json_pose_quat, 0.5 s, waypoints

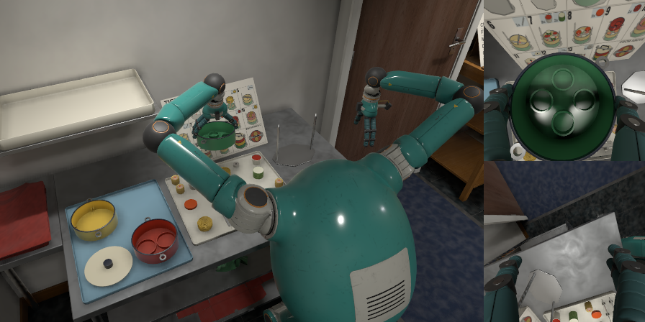R 368 -396 980, -1 1 -100, -94 34 1, 126, tips 0 -75 146, 12 74 147, -12 74 147. L 583 138 1013, 24 -5 -97, -15 -99 2, 126, tips 0 81 142, 12 -80 143, -12 -82 141. Base. Camera -516 522 1844, 69 -31 -65, -42 -91 -1
{"right": {"position": [0.368, -0.396, 0.980], "rotation": [0.001, 0.576, -0.818, -0.005], "gripper": 0.126, "thumb": [0.000, -0.075, 0.146], "index": [0.012, 0.074, 0.147], "middle": [-0.012, 0.074, 0.147]}, "left": {"position": [0.583, 0.138, 1.013], "rotation": [0.017, 0.989, -0.073, 0.125], "gripper": 0.126, "thumb": [0.000, 0.081, 0.142], "index": [0.012, -0.080, 0.143], "middle": [-0.012, -0.082, 0.141]}, "base": [0.000, 0.000, 0.000]}

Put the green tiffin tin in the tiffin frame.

{"right": {"position": [0.368, -0.396, 0.979], "rotation": [0.000, 0.575, -0.818, -0.006]}, "left": {"position": [0.606, 0.005, 1.045], "rotation": [0.061, 0.958, -0.244, 0.135], "thumb": [0.000, 0.054, 0.151], "index": [0.012, -0.060, 0.150], "middle": [-0.012, -0.058, 0.150]}}
